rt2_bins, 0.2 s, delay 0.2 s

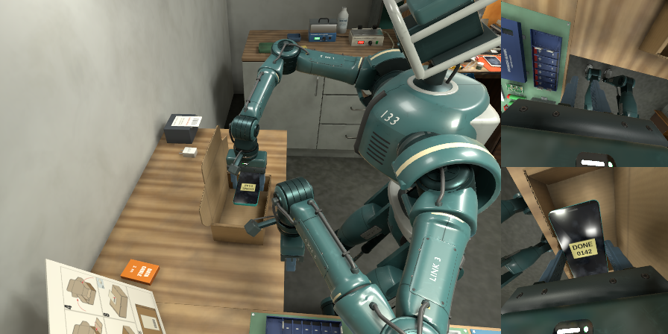R 451 -26 114, 0 -1 -100, 100 -7 0, 72. L 326 252 146, -1 1 -100, 1 -100 -1, 25. Base. Camera 357 690 798, 9 -76 -65, -100 -9 -4

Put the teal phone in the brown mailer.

0 129 129 104 128 129 129 109 128 128 128 128 128 128 196 128 128 128
